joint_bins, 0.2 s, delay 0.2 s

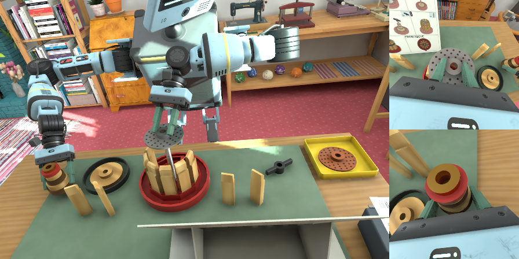R joints 136 74 -121 109 -118 29 36, 600 -381 57, 73 22 -65, 29 -96 0, 71. L joints 140 23 -94 109 -119 71 76, 575 2 234, 73 -24 -64, -31 -95 0, 37. Torso joints 376. Base. Camera 1116 170 644, -79 -11 -60, -6 99 -12

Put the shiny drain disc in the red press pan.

128 128 128 128 128 128 128 143 123 128 125 130 121 127 132 62 128 128 128 128
